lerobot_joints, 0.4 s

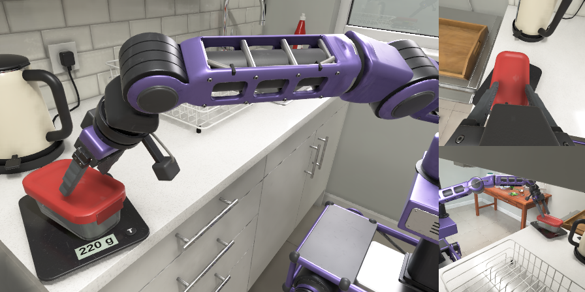R joints -67 67 -32 27 0 65 54, 515 617 110, 61 7 -79, 10 -99 -1, 59. Torso joints 91. Camera 121 823 405, 50 -71 -50, -80 -59 5
{"j1.pos": -67.1, "j2.pos": 67.0, "j3.pos": -31.8, "j4.pos": 27.1, "j5.pos": -0.4, "j6.pos": 64.9, "j7.pos": 54.3, "grip.pos": 74, "t1.pos": 90.7}

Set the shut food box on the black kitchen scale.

{"j1.pos": -72.5, "j2.pos": 54.6, "j3.pos": -33.0, "j4.pos": 43.5, "j5.pos": -2.3, "j6.pos": 61.4, "j7.pos": 52.8, "grip.pos": 100, "t1.pos": 90.7}
